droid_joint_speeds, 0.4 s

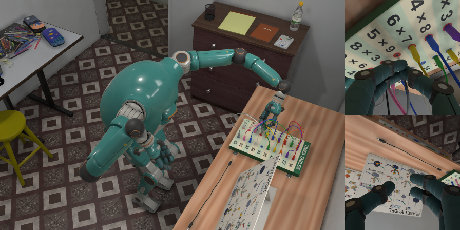R joints 14 89 70 118 111 -108 -81, 367 -397 1079, 46 21 -86, -49 87 -4, 22, tips 0 -20 145, 12 19 146, -12 19 146. L joints 107 66 -81 65 -47 76 -21, 616 211 838, -9 -57 -81, 82 -51 27, 0, tips 0 5 145, 12 -1 144, -12 -9 148. Torso joints 358. Base. Camera 768 -1097 2193, -33 61 -72, 88 48 0

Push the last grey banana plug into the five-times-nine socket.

[0.00, 0.00, 0.00, 0.00, 0.00, 0.00, 0.00, 0.82, 0.000, 0.000, 0.000, 0.000, 0.000, 0.000, 0.000, 0.000, 0.000, -0.04, -0.02, 0.00, 0.01, -0.01, -0.05, -0.01, 1.00, 0.000, 0.000, 0.000, 0.000, 0.000, 0.000, 0.000, 0.000, 0.000, 0.000, 0.000, 0.000, 0.000]
